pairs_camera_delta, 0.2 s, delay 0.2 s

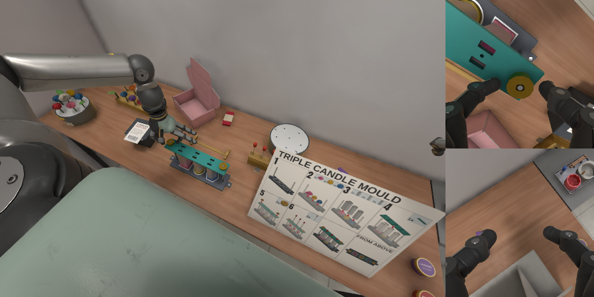R 594 34 461, 53 23 82, 52 67 -52, 52, tips 0 -36 145, 23 103 129, 0 34 146, -23 103 129. L -215 -30 736, 1 56 83, -100 8 -5, 42, tips 0 31 145, 23 -102 129, 0 -29 147, -23 -101 131. Base. Head 29 56. Camera 1535, 0 -55 -83

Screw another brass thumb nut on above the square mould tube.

R: position x=+0 y=-1 z=+0 rotation rx=+0.1 ry=+0.0 rz=+0.0 grip=+1 thumb thumb_x=+0 thumb_y=+0 thumb_z=+0 index index_x=+0 index_y=-1 index_z=+0 middle middle_x=+0 middle_y=+0 middle_z=+0 ring ring_x=+0 ring_y=-1 ring_z=+0 | L: position x=+0 y=+0 z=+0 rotation rx=-0.2 ry=-27.7 rz=-41.3 grip=+1 thumb thumb_x=+0 thumb_y=+1 thumb_z=+0 index index_x=+0 index_y=+1 index_z=+1 middle middle_x=+0 middle_y=+0 middle_z=+0 ring ring_x=+0 ring_y=-2 ring_z=-2 | base forward=+0 left=+0 turn_left=+0.0 | head pan=-0.1 tilt=+0.0
